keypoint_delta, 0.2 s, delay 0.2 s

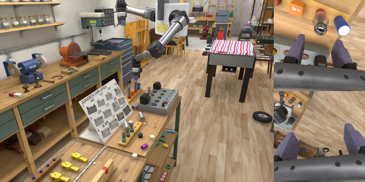R -143 181 1943, 0 100 0, -36 0 93, 94. L -14 631 1719, 0 100 0, 28 0 96, 57. Base. Camera 808, -1 41 91, 100 2 0

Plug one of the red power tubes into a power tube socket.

R500500500 L496502501498501500497501501 B500500500
